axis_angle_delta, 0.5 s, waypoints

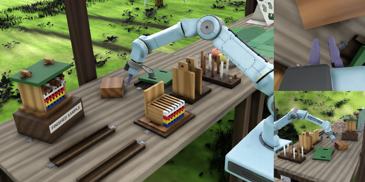R 751 152 75, 31 26 -91, 64 -77 0, 17. Base. Camera -295 1087 771, 64 -60 -47, -71 -70 -8

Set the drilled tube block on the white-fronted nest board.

position: 2.6 -0.9 0.0; rotation: -0.28 -0.36 0.89 1.3
base: 0.0 0.0 0.0
